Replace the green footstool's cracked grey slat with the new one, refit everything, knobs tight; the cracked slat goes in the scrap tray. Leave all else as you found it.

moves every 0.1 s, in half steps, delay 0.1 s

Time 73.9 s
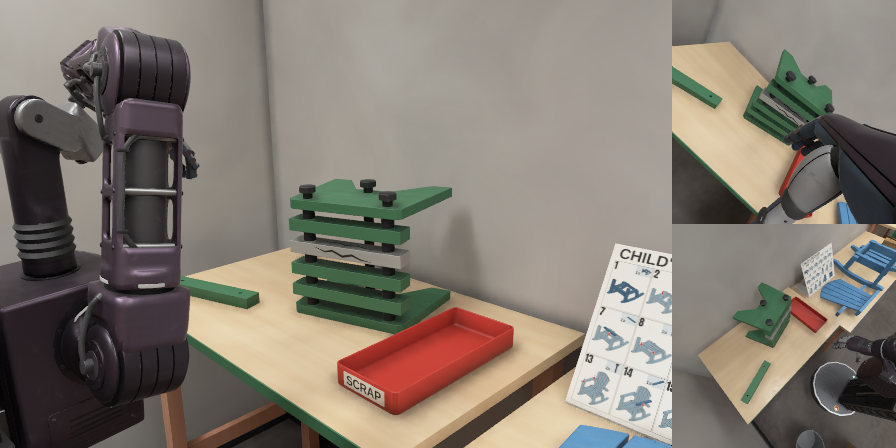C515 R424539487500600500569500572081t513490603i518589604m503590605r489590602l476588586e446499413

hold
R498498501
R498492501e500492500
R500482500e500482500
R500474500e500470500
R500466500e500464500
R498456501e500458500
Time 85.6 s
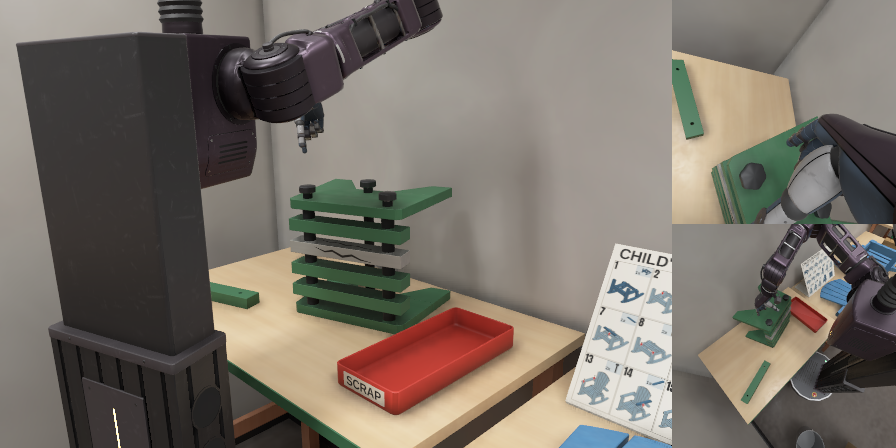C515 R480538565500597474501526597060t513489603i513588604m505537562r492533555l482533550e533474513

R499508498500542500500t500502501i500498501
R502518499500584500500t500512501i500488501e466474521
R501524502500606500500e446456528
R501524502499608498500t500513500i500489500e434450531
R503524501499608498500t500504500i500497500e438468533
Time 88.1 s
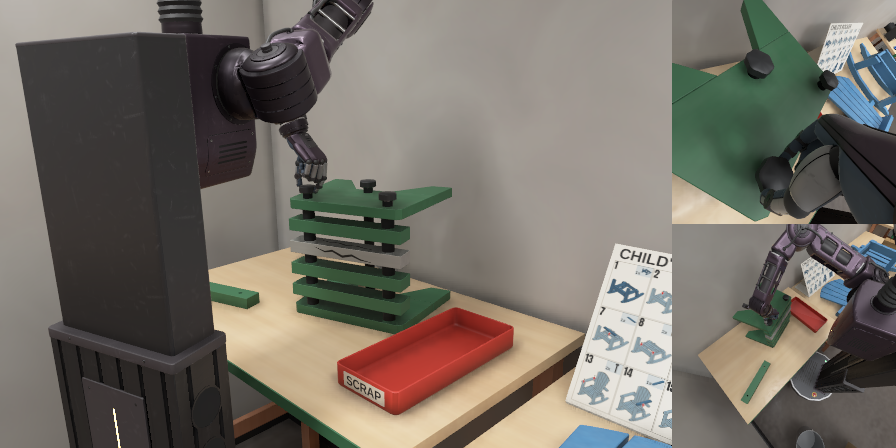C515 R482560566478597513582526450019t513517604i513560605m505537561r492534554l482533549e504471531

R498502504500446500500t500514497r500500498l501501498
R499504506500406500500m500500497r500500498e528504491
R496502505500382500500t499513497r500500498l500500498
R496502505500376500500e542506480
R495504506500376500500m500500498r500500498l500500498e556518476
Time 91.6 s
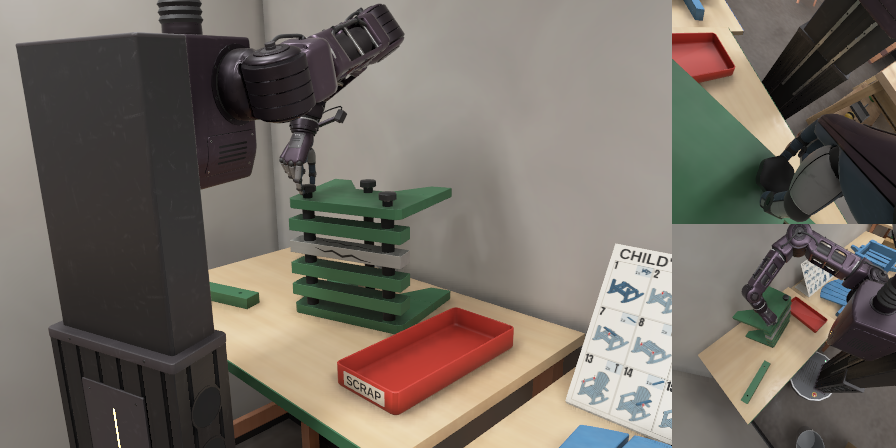C515 R481560566515597521444526421024t512514604i512564605m505538552r491536547l482535542e519484529

R495500503500626500500t501500500
R496498505500624500500t500500501i500501500m500499504r500499503l500499503
R498498504500624500500i500501500m500498506l500499502e503442476
R497498502500624500500m500499507r500498506l501498504
R498498504500622500500m500500505r500499504l500499502e444402497
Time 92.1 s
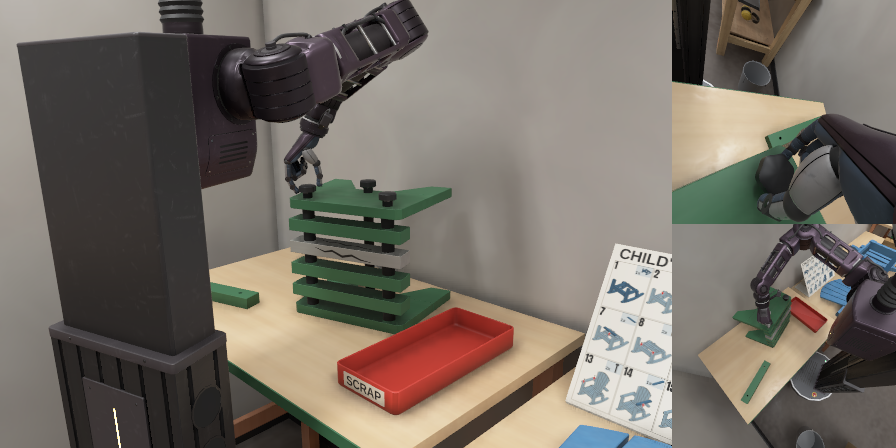C515 R481561567526596496404526513027t513512605i512566605m505537556r491535549l481535544e527481521

R498498504501600502500r500499504
R498498504503576501500m500500502l500500501
R498500501500564500500r500500502e437454507
R500500500500560500500m500500501l500500501e463474503
R500500500500562500500m500500501l500500501e481488501
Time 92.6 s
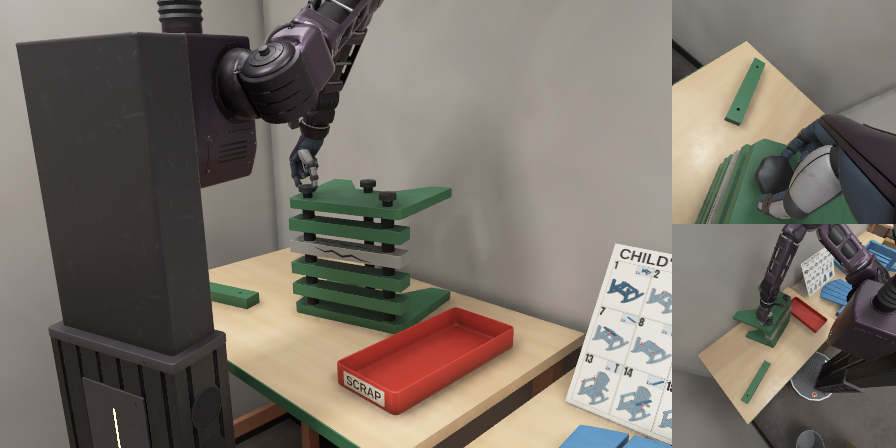C515 R481560567515597479444526579027t513512605i512566605m505536561r491534554l482533547e511461522

R501498502500566500500l500500501e491494501
R500500500500568500500l501500501e512508499
R501500502500574500500l501500501e535526498
R501500502500592500500l500500501e554552501
R503500501500612500500l500500501e561574507
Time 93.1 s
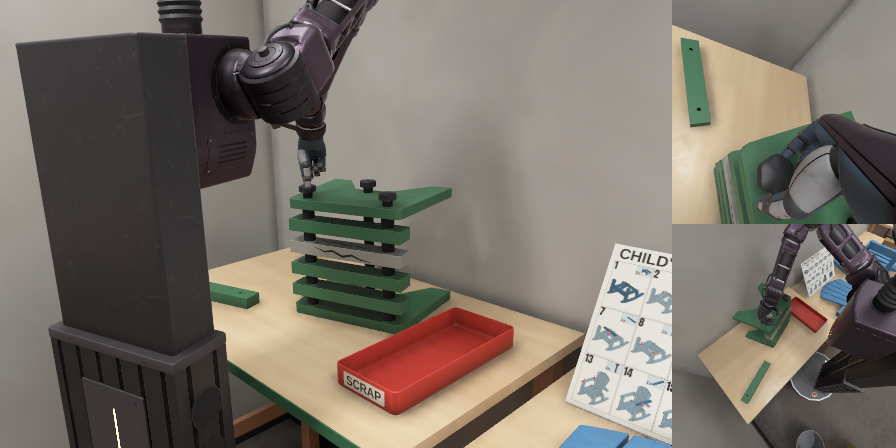C515 R482560567501596474496526596027t513512605i512566605m505536562r491534555l482533548e512462522

R503498498502624499500e549586515
R505498497502628499500
R502500496500628500500
R498500494499624498500e456500531
R497500492499622498500e446486528
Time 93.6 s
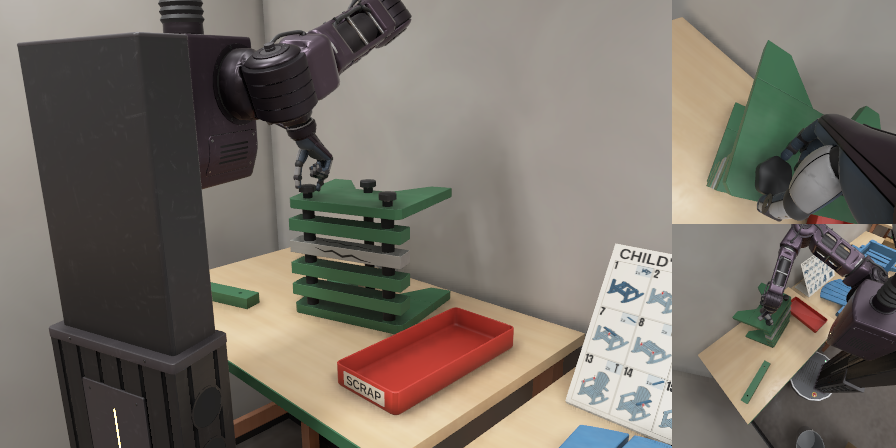C515 R482560567477596486582527551027t512512605i512566605m505536562r491534555l482533549e519477526

R498500494499622498500e441476524
R498500494500616500500e452486519
R495500493499608498500e437468514
R497500495499574498500e434462510
R497496499502536499500
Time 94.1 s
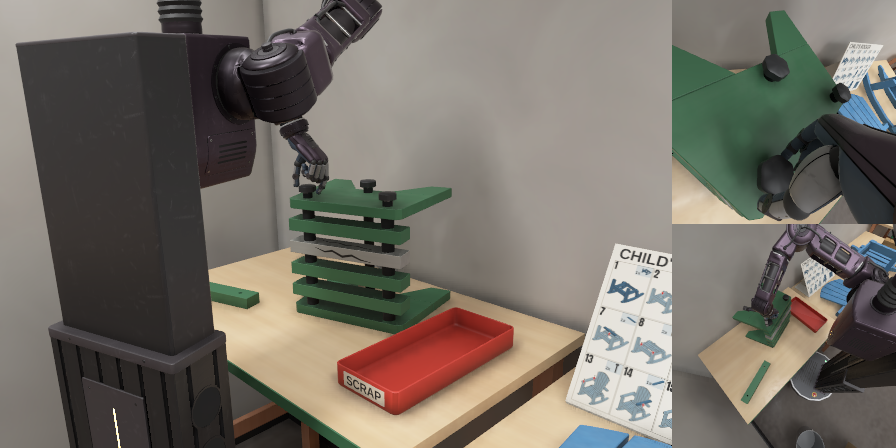C515 R482561566476597511586526456027t512512605i512566605m505536562r491534555l482533549e506472531

hold
hold
hold
hold
R497500499
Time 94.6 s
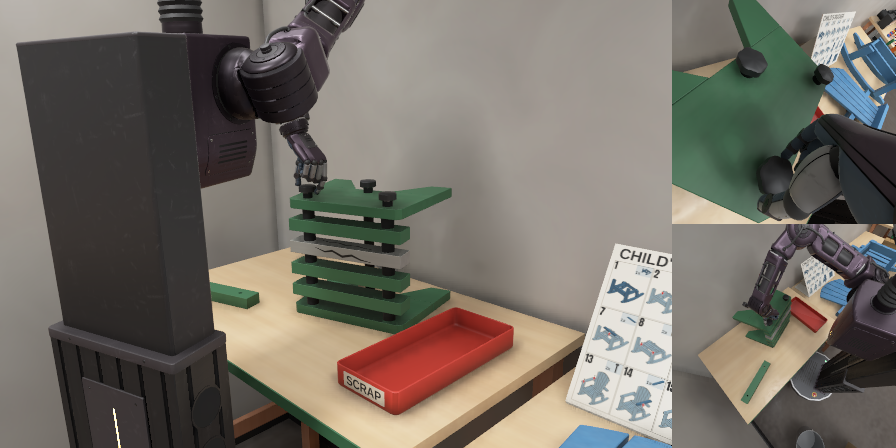C515 R482560566479597515578526443027t512512605i512566605m505536562r491534555l482533549e501468531

hold
R499500498
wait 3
R497500499500498500500t500505499i500495500l500499501
R497500499500496500500
R497500499500494500500t500505500i500495500e506506501
R497500499500484500500t500499500i500495500e516512499
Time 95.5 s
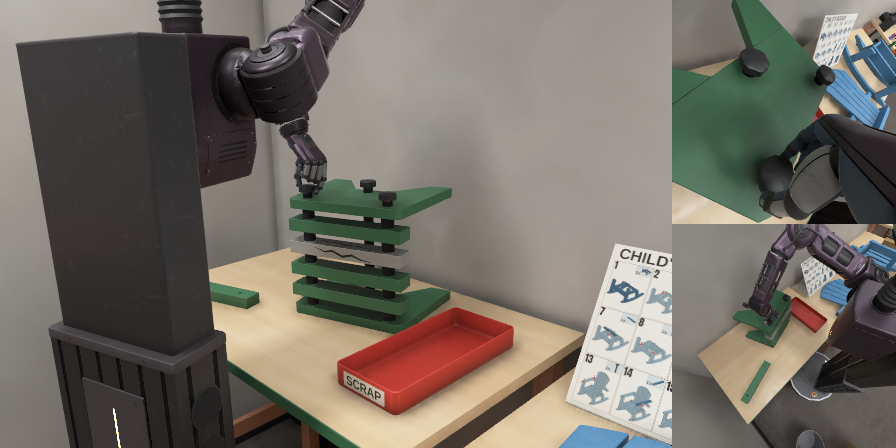C515 R482561566478597515579526445022t513515604i512563605m505536562r491534555l482532550e501469531

R498500501500446500500t500502500i501496500e543526495
R499500503500404500500t500508499i501491499m500500498r500500499l501501498e549522490
R500498507502382499500t500514497i502487497m500500497r500500497
R497498507502378499500i502487497
R496498505500376500500t501516497i502486497m500500497l501500498e553512475
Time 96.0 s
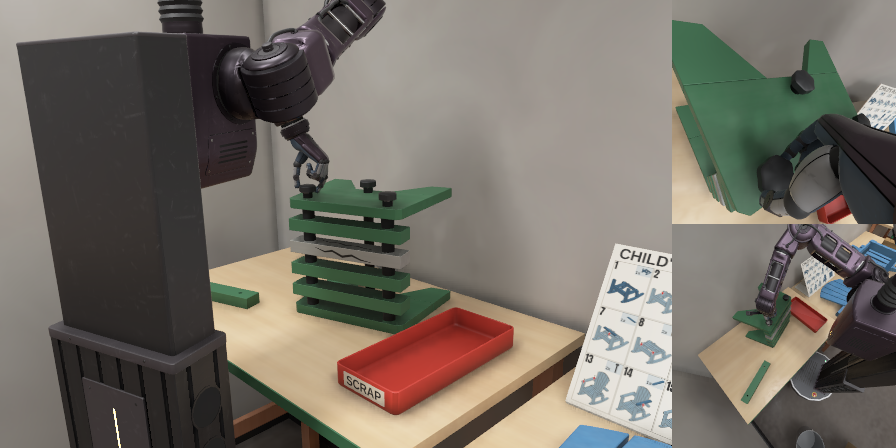C515 R482561566474597498596526507020t513516604i512561605m505536560r492534553l482533548e509472530

R496498505500374500500t501515497r500500498e576536469
R496500505500376500500t501514497i502485497m500500497r500500498l500500498e581548466
R495500503500376500500r500500498l500500498
R492498503500376500500
R491498501500376500500m500500498r500500498l500500498
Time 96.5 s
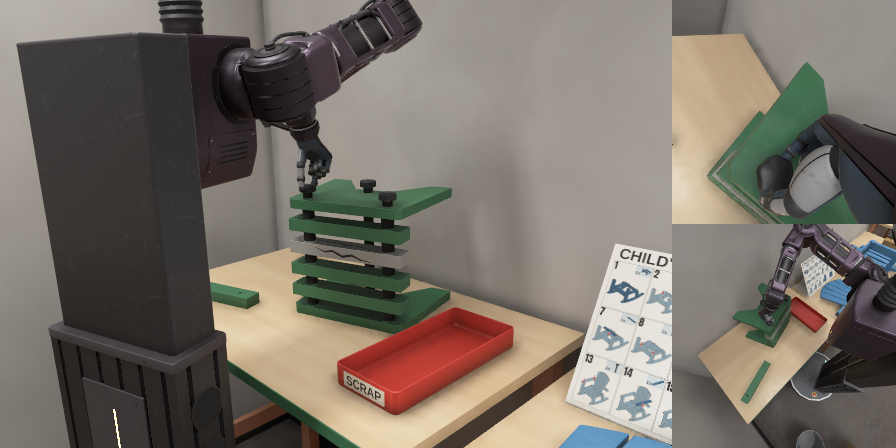C515 R482561567490597476538526589020t513517604i512561605m505536556r492534551l482533546e525479523

R493500500500378500500e527506476
R492500498500380500500
R492498498500382500500m500501498r500501498l500501499
R493498497500384500500e524548493
R495500496500384500500
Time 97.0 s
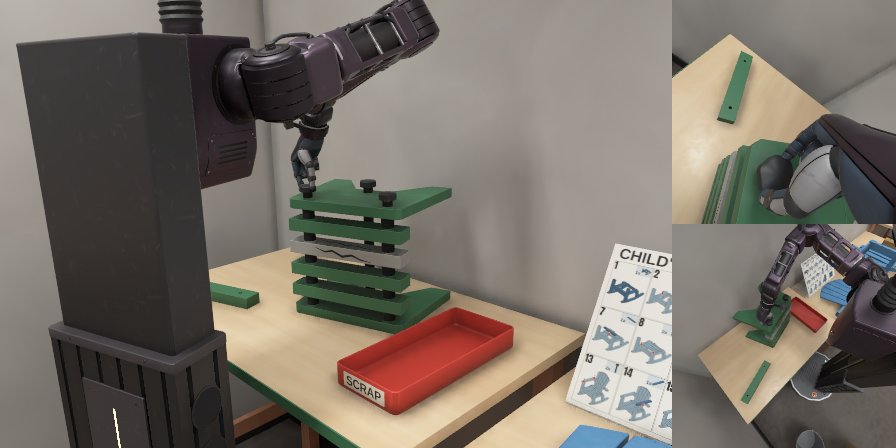C515 R481560567516597479442526577020t513517605i512561605m505537553r492534548l482534544e532482517

R495500496500378500500t499514497i502487497r500501499l500501499
R495500493500374500500t499513497i502487497
R495500493500372500500t499514497i502486497r500501500
R498500494499374498500e468520534
R498498494499374498500e456480538
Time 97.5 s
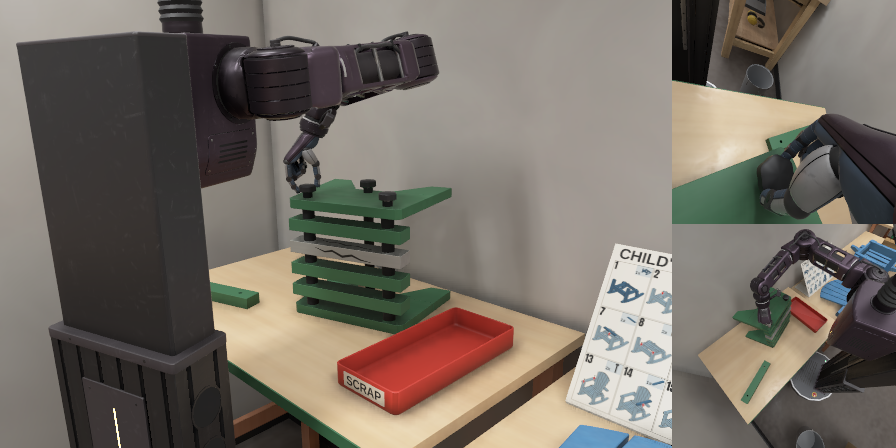C515 R481560566525597503404525487020t513517604i512561605m505537553r492535547l481535543e533496520

R499498496502374499500e445452540
R502498496502374499500e440442537
R502498496502374499500e438444533
R503498498502376499500e442454528
R502498499500410500500e458468517
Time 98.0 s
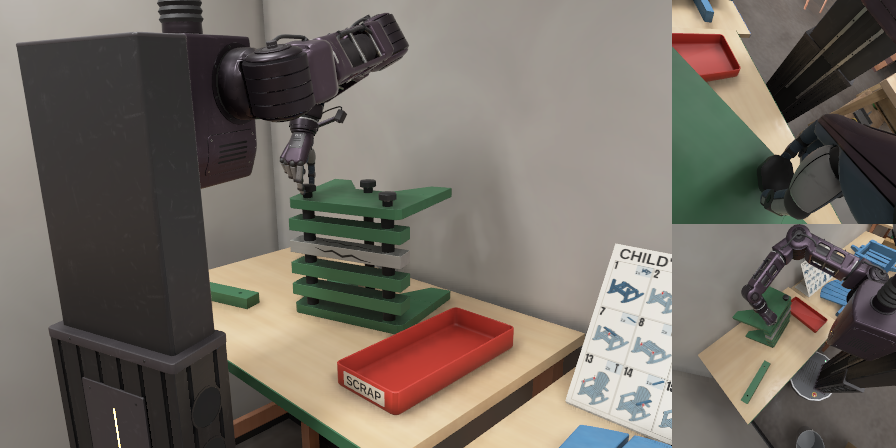C515 R481560566508597524467526409020t512517604i512561605m505537553r492536547l482535543e520487529

R500498500500456500500
hold
hold
R497500499502504499500t501513498i502487497
R497500499502516499500t500506499i501494499
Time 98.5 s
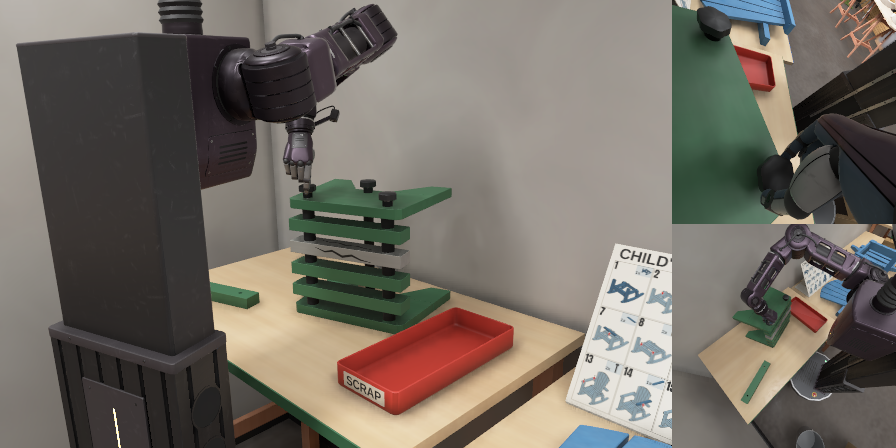C515 R481560566501597526496526403020t512517604i512561605m505537553r492536547l482535543e515483531

R497498499500552500500t500499500i500501500
R496500501500592500500t501497500i500503500e520494486
R496500501500614500500t501495500i500504500e532500480
R494500502500620500500i500504500e548520474
R494500502500620500500e556530468
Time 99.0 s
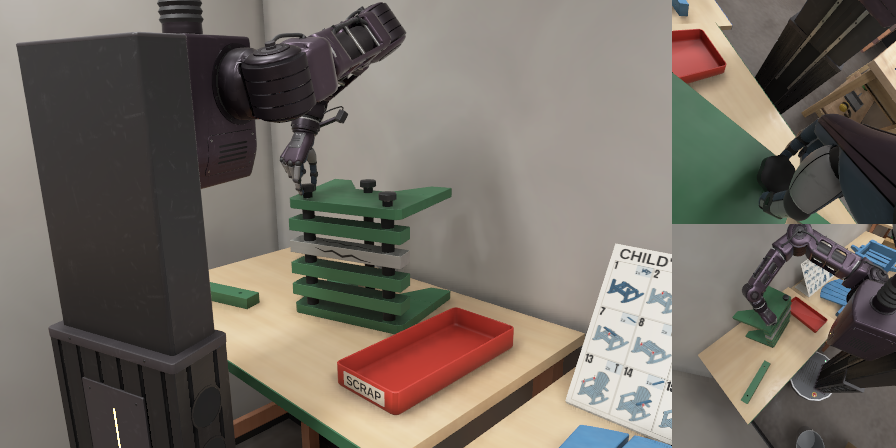C515 R481560566517597520438526426026t512513604i512565606m505537553r492536547l482535543e518483529

R495498503500618500500
R495498503500620500500m500499503r500499502l500500501e526474470
R495498503500618500500m500500505r500499503l501498504
R498498504500620500500m500500506l500499503
R498498504500618500500m500500505r500499505l501498503
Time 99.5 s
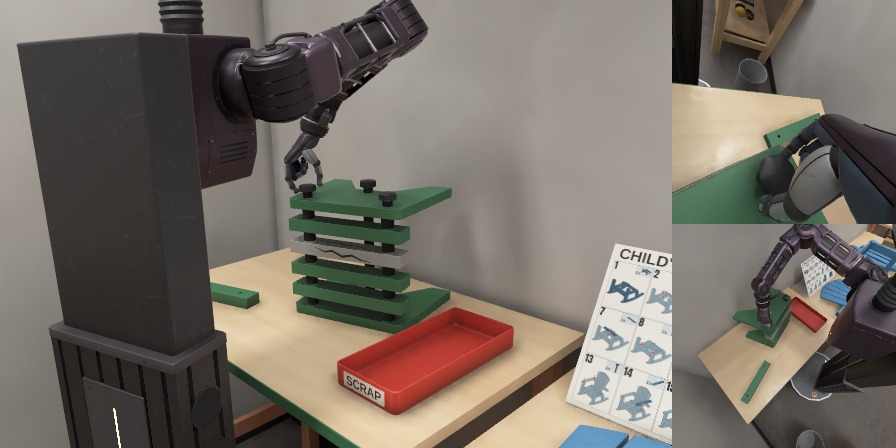C515 R481560566526596496405526516028t512512604i512567605m505537556r492535550l482534545e527481522

R498500504500612500500m500500504l500499504
R497500502500604500500m500500503r500500504
R499498503501590502500r500500502e411426513
R501496502501574502500e446458506
R500498500500566500500e475484503
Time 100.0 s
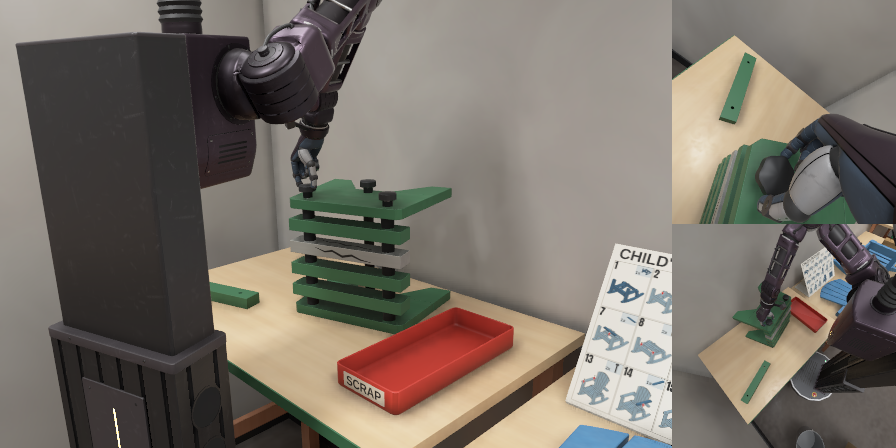C515 R481560567513597478453526584028t512511604i512567605m505537562r492534555l482533549e512461522

R503500501500562500500e491496501
R501500502500574500500e519516499
R501500502500596500500r500500501e546540500
R502500499500614500500e555560506
R504498499502620499500e548572513
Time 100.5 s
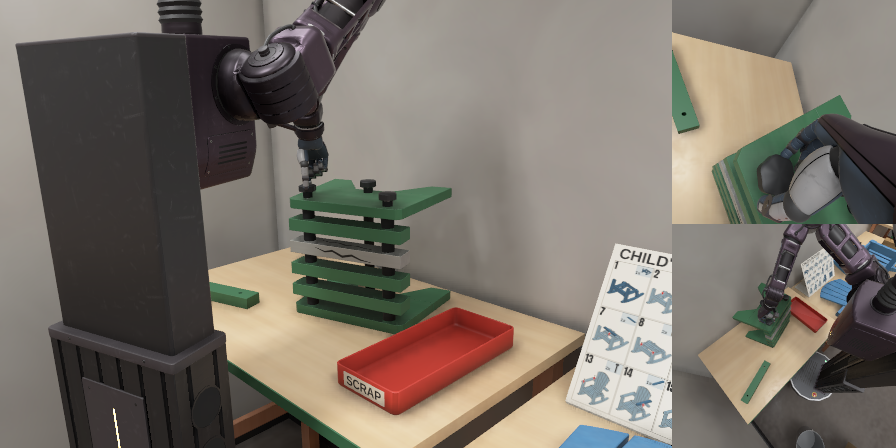C515 R482560567495596474517526595028t512511604i512567605m505537562r492534555l482533549e513463522

R503498498502620499500e530570518
R502500496500620500500
R500500493500618500500e468512527
R498500494499618498500t500501500
R497500495499620498500e449488525
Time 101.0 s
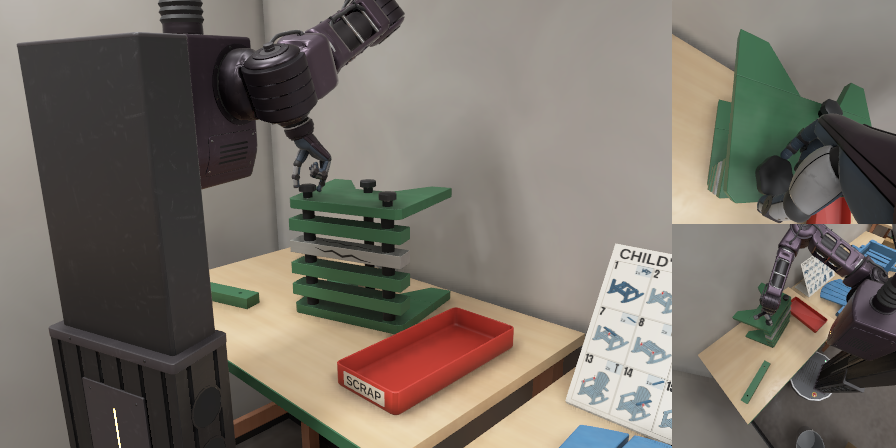C515 R482560566475596491591526533028t512511604i512567605m505537562r492534556l482533550e517475527

R497500495500618500500e449486521
R497498495501612497500e451482517
R494500492499604498500e419454513
R495500493500590500500e391438508
R498496501502556499500e418456501
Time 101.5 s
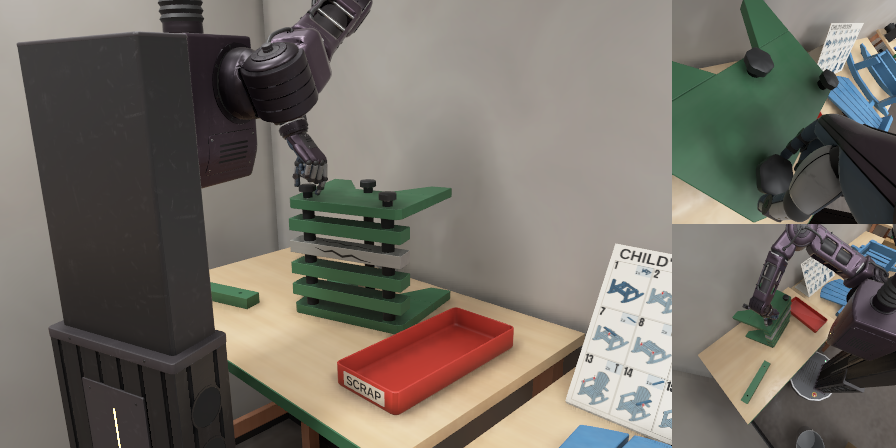C515 R482561566479597515578526443027t512512604i512567605m505537562r492534556l482533550e503470532

hold
hold
hold
R499500498500500500500
hold
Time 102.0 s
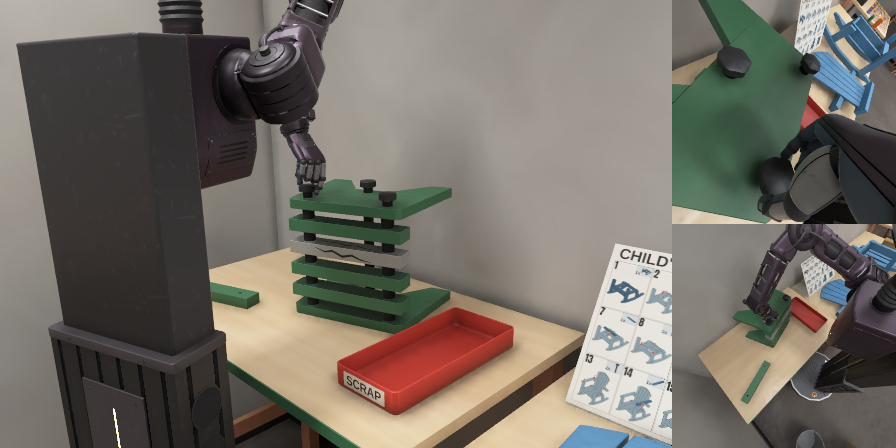C515 R482560566482597518568526431027t512512604i512567605m505537562r492534556l482533550e493465532

Rt500505500i500495500
R496500498500498500500
R497500499500496500500t500505500i500494500
R497500499500492500500t500504500i500494500e508504502
R497500499500480500500t500501500i500497500e519506499
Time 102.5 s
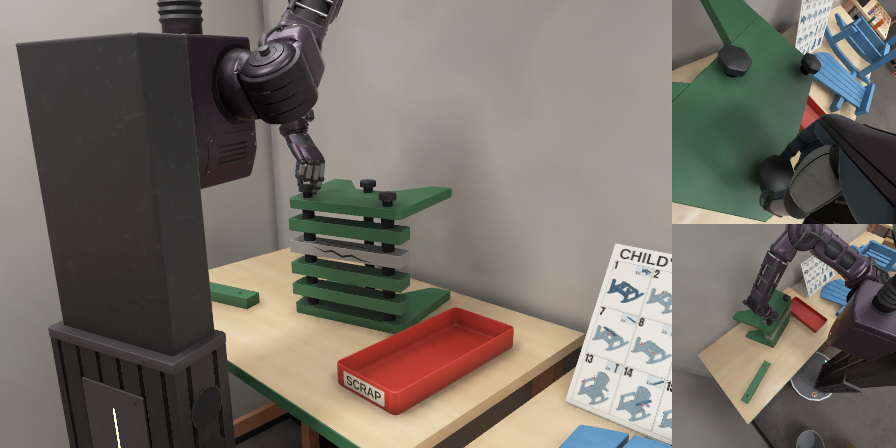C515 R482560566482597518569526432021t513516605i512563606m505537562r492534556l482533550e493465532

R500500500498444501500t500506499i501492498m500500499r500500499e544514496
R501500502500406500500t500511498i502487497m500500497r500500497l501500498e569526491
R501500504501386502500t500513497i502486497e574528488
R499500506501382502500t500514497i502485497m500500497e566524483
R497500507502382499500i502486497m500500497r500500498l501500498e562522481
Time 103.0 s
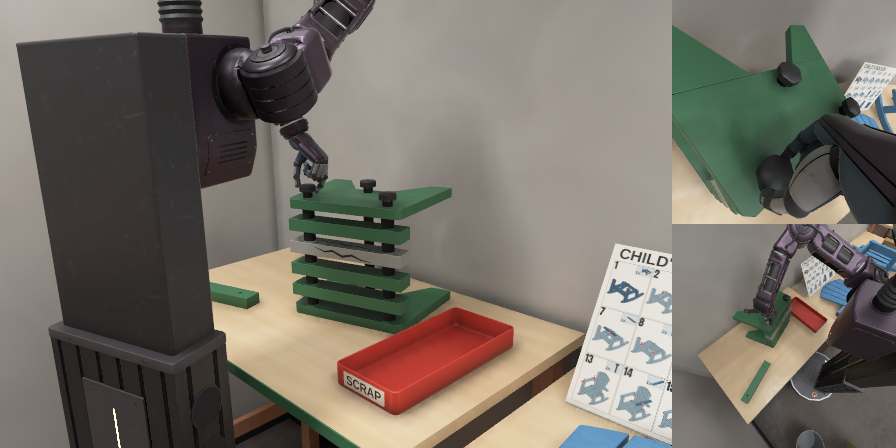C515 R482560566474596502596526489019t513517605i512561605m505537559r492534553l482533548e505469530

R496498505502382499500r500500498e566528476
R495500506501382502500m500500497r500500498l500500498e573536471
R493500505501382502500e573544469
R492498503500382500500m500500498r500500498l500500498e565538467
R492500503500382500500m500500498r500500498l500501498e549522469
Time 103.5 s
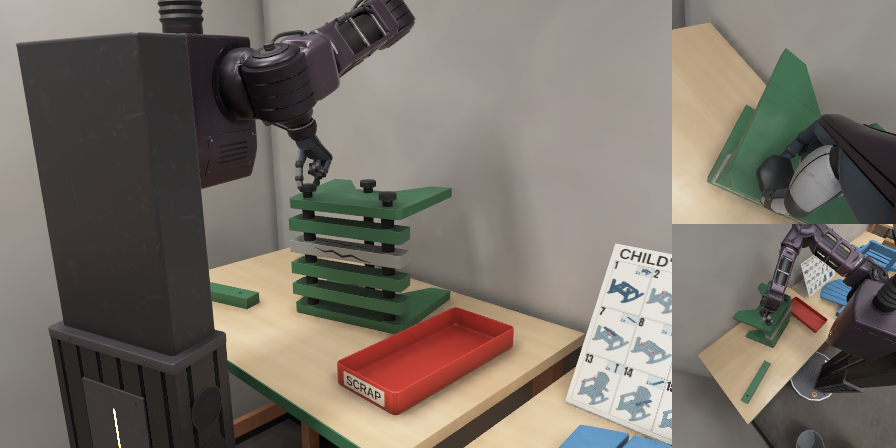C515 R482560566484597479558526577019t513517605i512561605m505537555r492534551l482533545e522477524

R491500501500382500500e536508470
R490498500500380500500m500501498r499501498e529506475
R492500498500384500500e524510481
R492500498500386500500
R493500497500386500500
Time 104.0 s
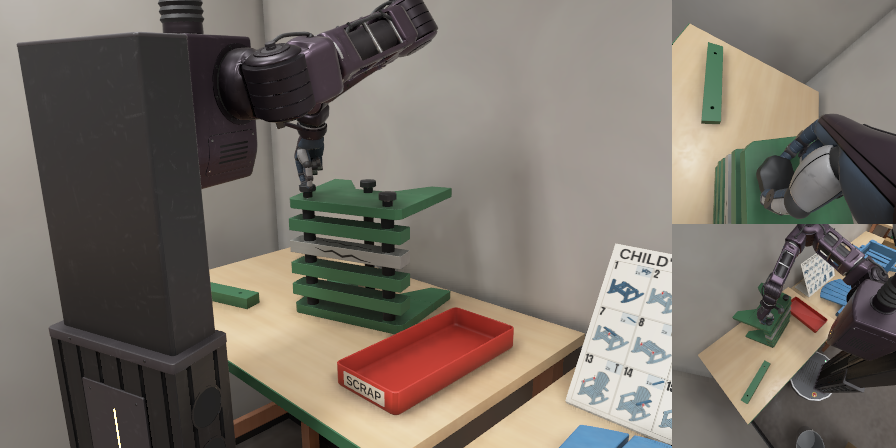C515 R481560567510597476464526590019t512517605i512560605m505538552r491534548l482534544e531481518

R493498497500384500500
R495498496500384500500
R494500495500380500500
R495500493500380500500e488540521
R497500492500380500500e474522530
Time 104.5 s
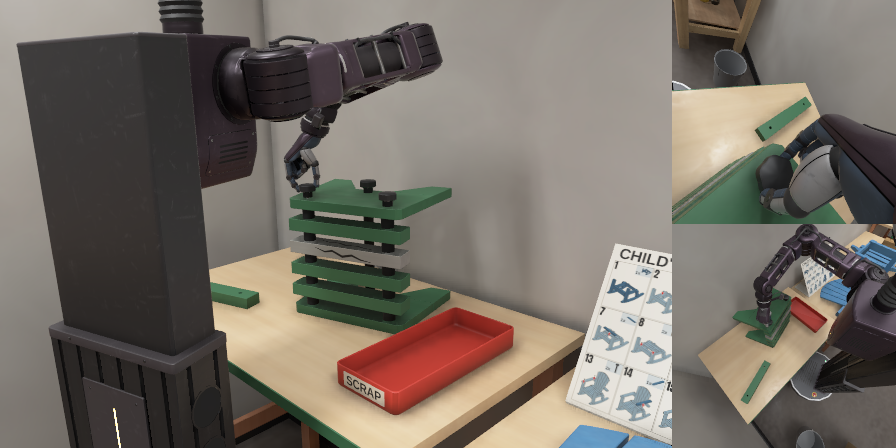C515 R481560566525597495405525517020t513517605i513560605m505538552r491534548l482534544e534492518

R498498494501378497500e468512532
R498498494502380499500e459490536
R501500494502380499500e447456536
R502500496502382499500e439444538
R502498496501382497500e440450532
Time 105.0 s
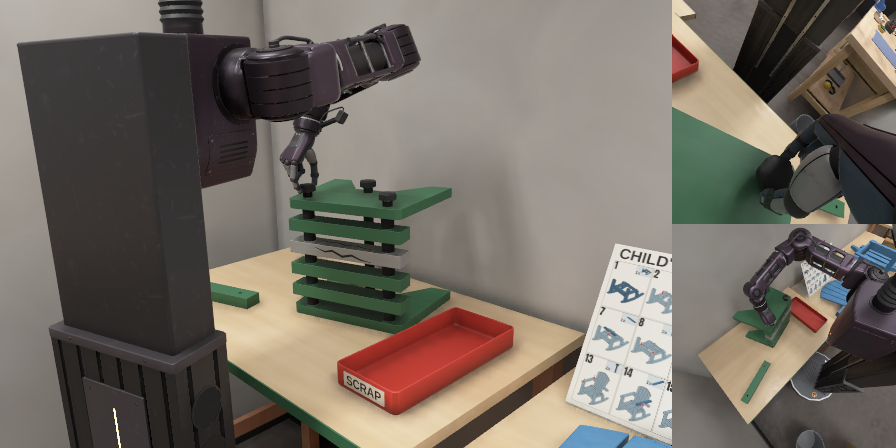C515 R481560566516597520437526427019t513517605i513560605m505538552r491534548l482534544e525492526

R502498499499386498500e444456524
R502498499500422500500
hold
hold
hold
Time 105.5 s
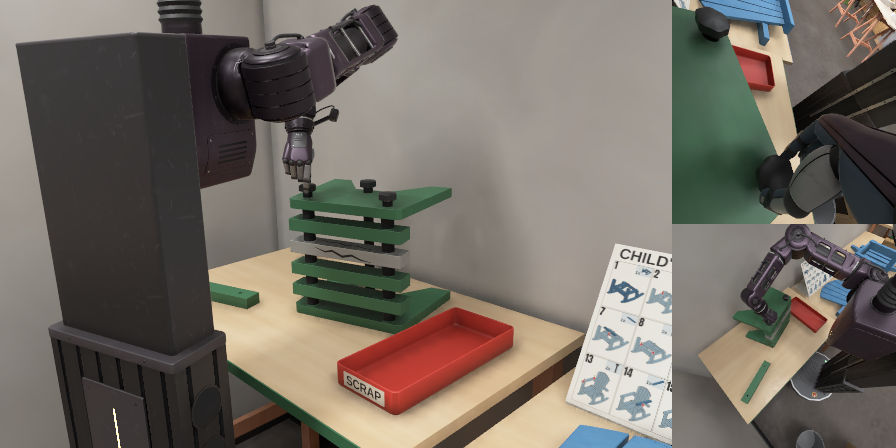C515 R481560566501597526495526403019t513517605i513560605m505538552r491534548l482534544e515484531

R497500499500504500500t499508499i501492499
R497500499500514500500t500501500i500499500
R497498499502554499500t500498500i500502500e508494494
R496498501502598499500t501496500i500504500
R494500502500622500500t501495500i500505500m500499502r500500501l500500501
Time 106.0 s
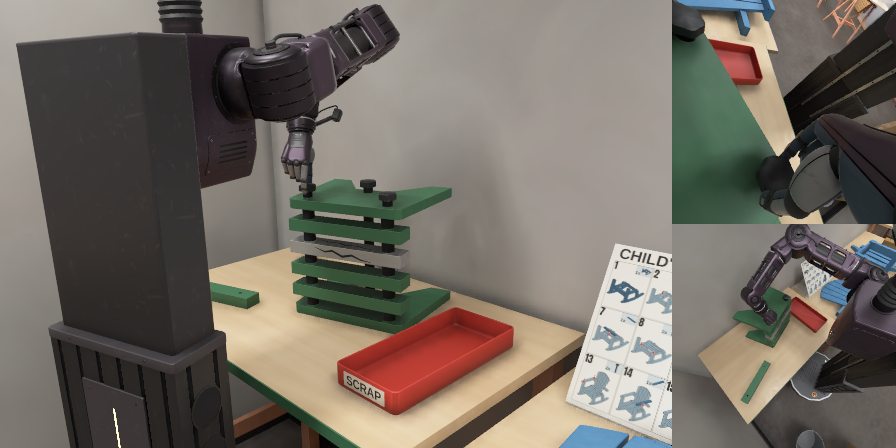C515 R481560566508597525472526408022t513515605i513563606m505538552r491534548l482534544e516483530

R492500503500626500500i500504500m500499506r500498502l500499503e550520470
R495500503500628500500t500499500i500503500m500498506r500499505l500499502e555520464
R495500503500628500500t499500500i500501500m500499506l500499504
R496498505500628500500m500500504e523464470
R496498505500626500500i500499500m500501503r500500502
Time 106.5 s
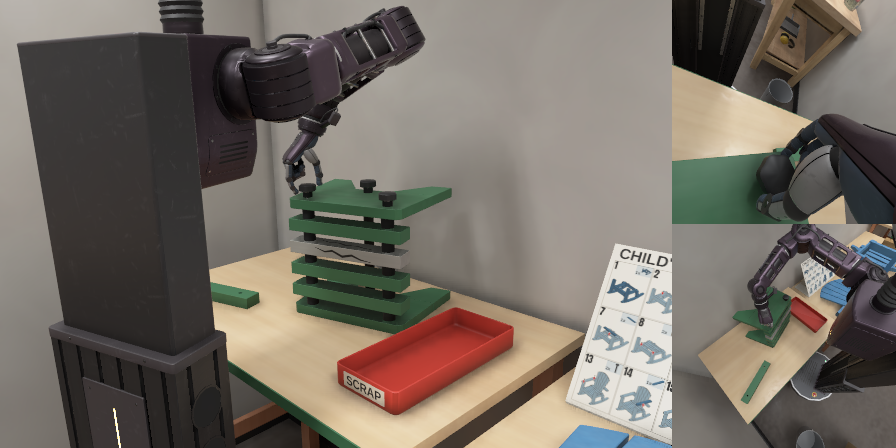C515 R481560566526597504405526484027t513512605i513567606m505536560r491533553l482532547e526485524

R497498502500628500500r500500502l501500501e473416485
R497498502501622502500m500500501l501500501
R498498504501600502500e417406507
R498498504501576502500r500501501l500500501e419430510
R499498503500562500500e444458507
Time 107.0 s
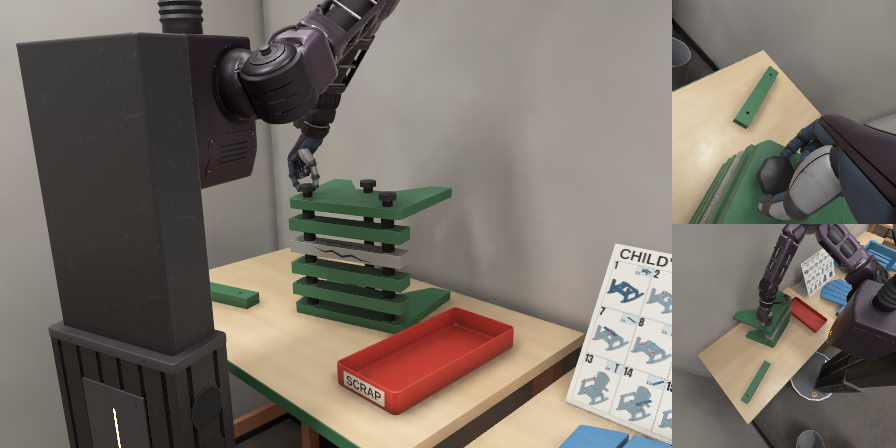C515 R481560566518597481434526571027t513512605i513567606m505537562r492533555l482532549e517465521

R500498500500558500500e472480502
R502500499500560500500e481488501
R501500502500566500500e491496501
R498500501500570500500e513510501
R499498503500576500500e536526499
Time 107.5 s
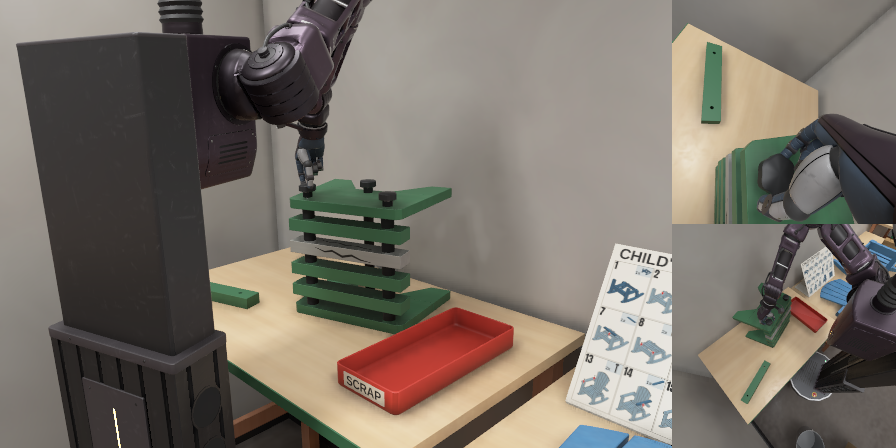C515 R481560566505597474480526594027t513512605i513567606m505536562r492534556l482532550e509459522

R503500501500594500500e553550502
R504500499500614500500e559574508
R503500498502624499500e547586516
R505500497502626499500e516566523
R502500496499626498500
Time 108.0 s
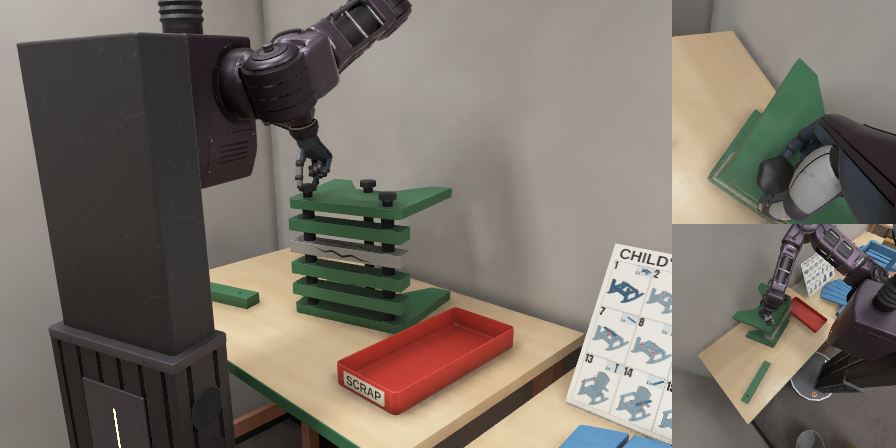C515 R482560567483597480562526574027t513512605i513567606m505536562r492534556l482532550e520473523

R498500494499628498500e454498529
R497500492499626498500e441478527
R497498492500624500500e444476522
R498498494500612500500e455484516
R495500493499600498500e431464513
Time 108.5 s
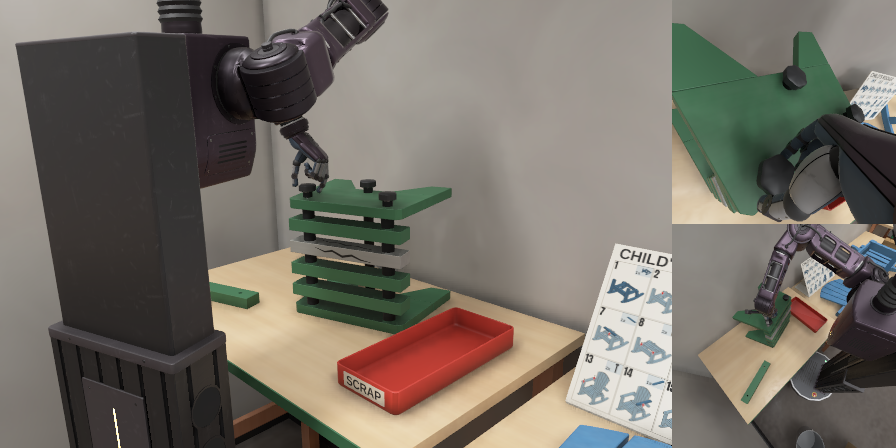C515 R482560566474596506594526477027t513512605i513567606m505536562r492534556l482532550e511474530

R497500495499580498500e411448508
R496496501502546499500e433460502
hold
hold
hold
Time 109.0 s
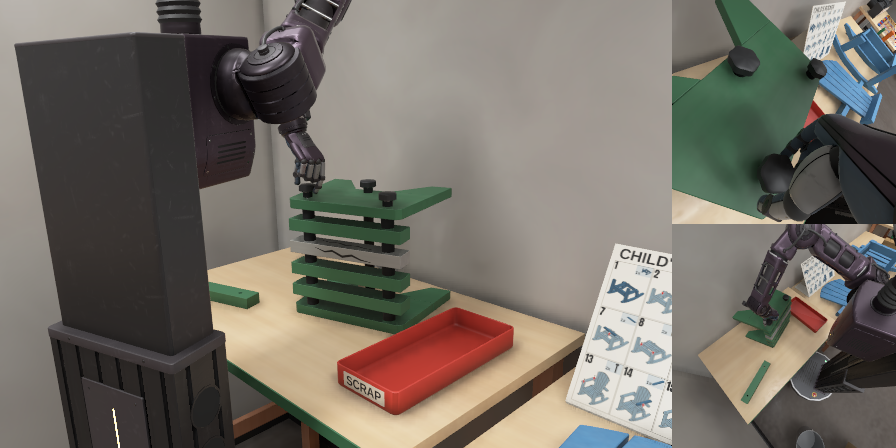C515 R481560566480597517574526438027t513512605i513567606m505536562r492534556l482532550e497466531

R501500497500500500500
Rt500504500i500496500
R497500499500498500500t500505500i500495500
R497500499500496500500t500505500i500494500
R499500498500494500500t500505500i500494500e508506502
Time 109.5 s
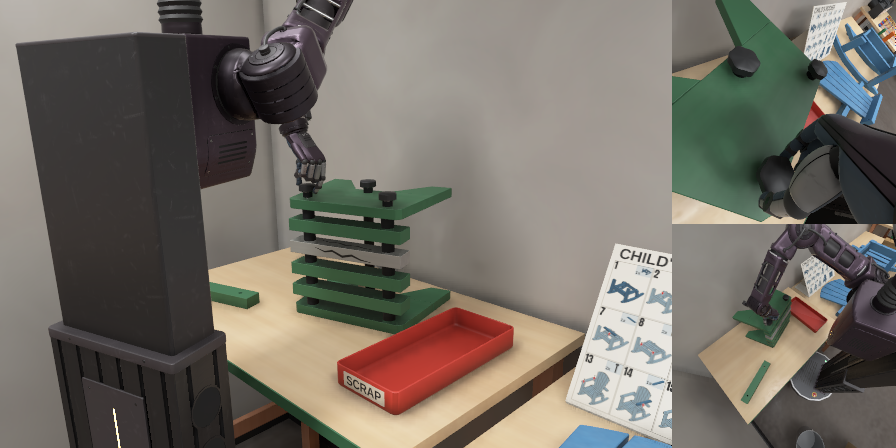C515 R482560566480597517574526438022t513515605i513563606m505536562r492534556l482532550e497466531

R499500498500488500500t500505500i500499500e514508500
R500500500500456500500t500504499i500495499e539520497
R499500503500414500500t500509498i501490498m500500498r500500498l500501499e565532492
R501500504500386500500t500514496i502484496m500500497l501500498
R501500504500380500500r500500497l501500498
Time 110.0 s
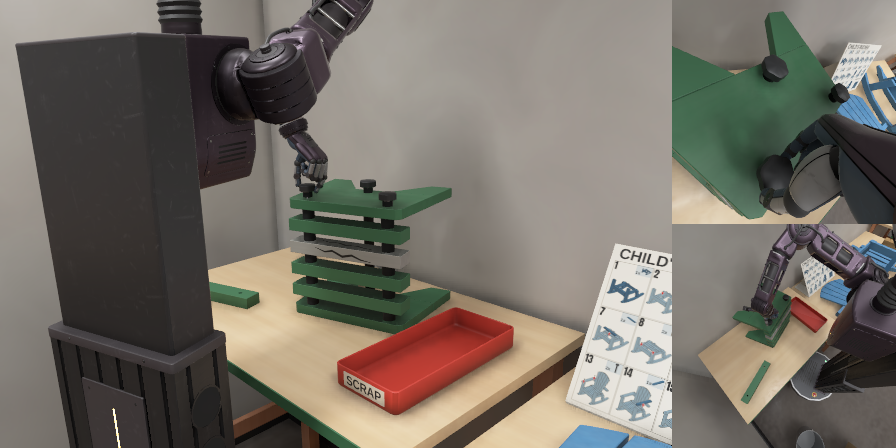C515 R482560566475597507593526473019t514518605i512561606m505536561r492534555l482533549e504470531

R496498505500380500500t499515497m500500497l501500498e550510480
R493498505500380500500r500500498l501500498e572530474
R495500503501378502500m500500497r500500498l500500498e582546470
R495498503501378502500
R494498502501378502500t500514497m500500497r500500498l500500498
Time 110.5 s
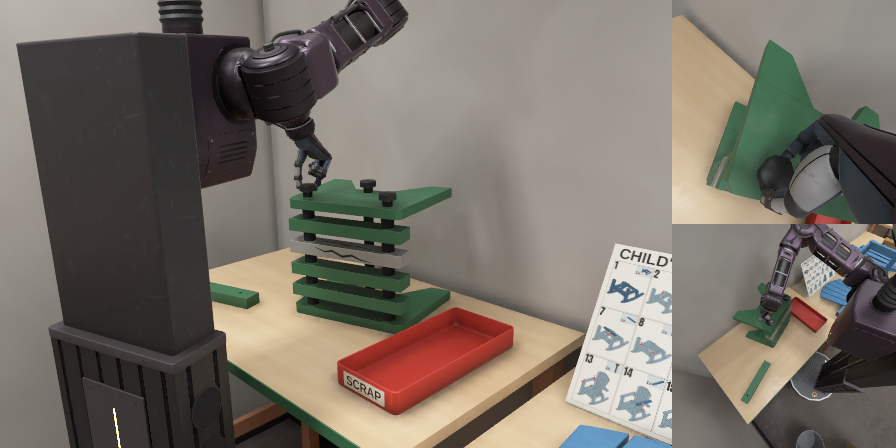C515 R482560567482596481568526568018t513518605i512561605m505537557r492534551l482533546e519476526

R493500500500380500500
R493500500500380500500m500500498r500500498l500501498
R493498500500380500500e526506477
R493498497500380500500
R493498497500382500500m500501499r500501499l500501499
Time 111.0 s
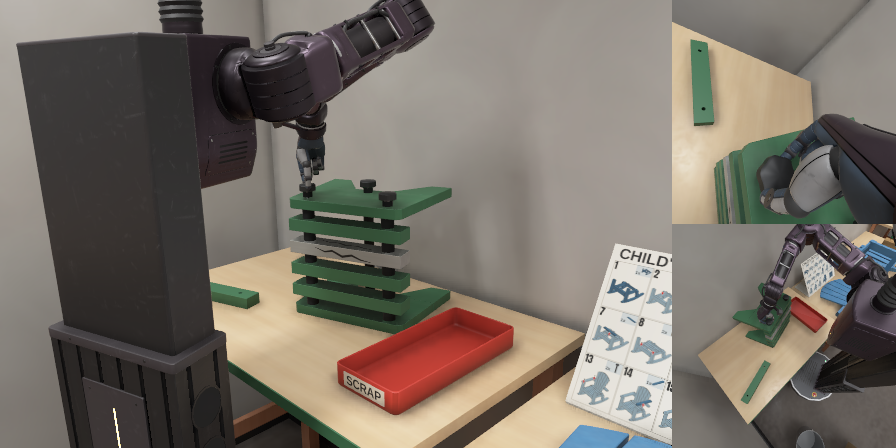C515 R481560567507597475474526593019t513517605i512560605m506537554r492534549l482534544e530479518

R493500497500382500500
R495500496500380500500
R497498495500380500500
R497498495500378500500r500501499l500501500
R498500494500376500500
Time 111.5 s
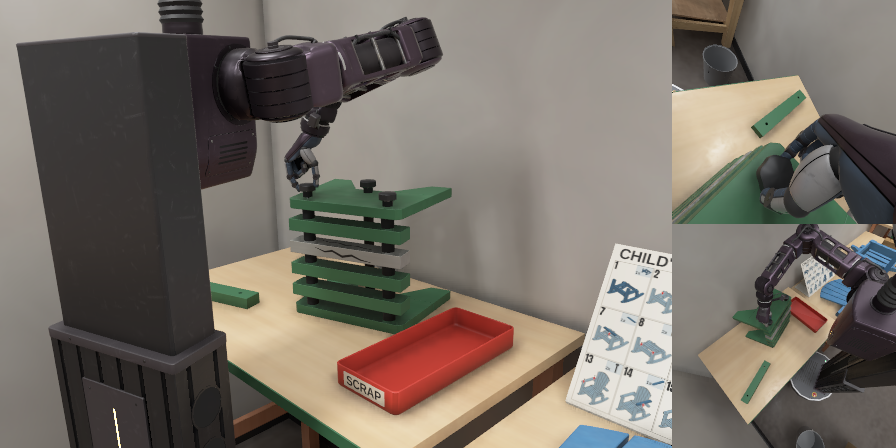C515 R481560566525597493407526526019t513518605i512561605m505538553r492535548l482534543e534490518

R498500494500376500500e471524532
R498500494499376498500e456482538
R499498496501376497500e444452542
R499498496502378499500e440444537
R502498496500376500500e440448532
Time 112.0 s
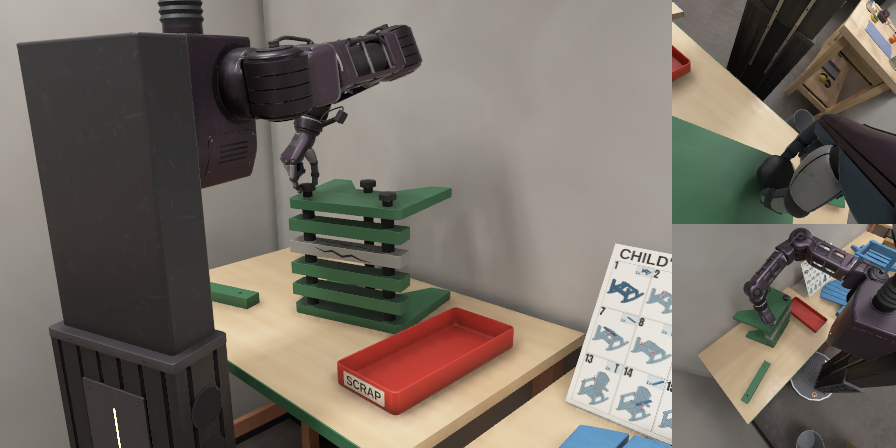C515 R481560566518597519433526430019t513518605i512561605m505538553r492536547l482535543e526492526

R503498498500378500500e441452527
R502498499502380499500e450460520
R502498499502414499500t498514497
R499498498500458500500
hold
